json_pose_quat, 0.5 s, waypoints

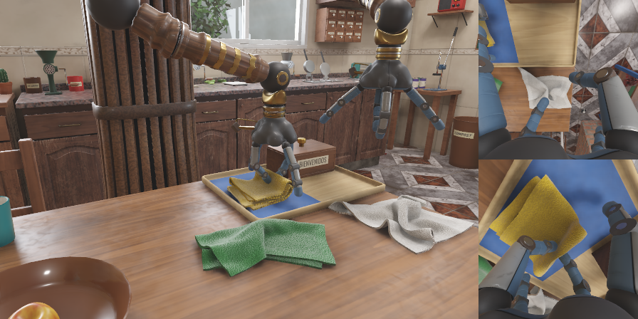R 432 216 48, 0 1 -100, -1 100 1, 8, tips 0 -16 175, 115 0 177, 0 12 174, -115 0 177. L 586 450 196, 0 -1 -100, -71 71 -1, 65, tips 0 42 179, 146 0 157, 0 -43 179, -146 0 158. Base. Camera 1167 -307 389, -83 47 -30, 49 87 0
{"right": {"position": [0.432, 0.216, 0.048], "rotation": [0.001, -0.003, 1.000, 0.005], "gripper": 0.008, "thumb": [0.000, -0.016, 0.175], "index": [0.115, 0.000, 0.177], "middle": [0.000, 0.012, 0.174], "ring": [-0.115, 0.000, 0.177]}, "left": {"position": [0.586, 0.450, 0.196], "rotation": [0.001, 0.382, -0.924, 0.004], "gripper": 0.065, "thumb": [0.000, 0.042, 0.179], "index": [0.146, 0.000, 0.157], "middle": [0.000, -0.043, 0.179], "ring": [-0.146, 0.000, 0.158]}, "base": [0.000, 0.000, 0.000]}

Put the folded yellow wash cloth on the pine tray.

{"right": {"position": [0.432, 0.227, 0.040], "rotation": [-0.001, -0.002, 1.000, 0.000], "gripper": 0.000, "thumb": [0.000, -0.010, 0.172], "index": [0.116, 0.000, 0.177], "middle": [0.000, 0.003, 0.169], "ring": [-0.116, 0.000, 0.177]}, "left": {"gripper": 0.066, "thumb": [0.000, 0.043, 0.179]}}
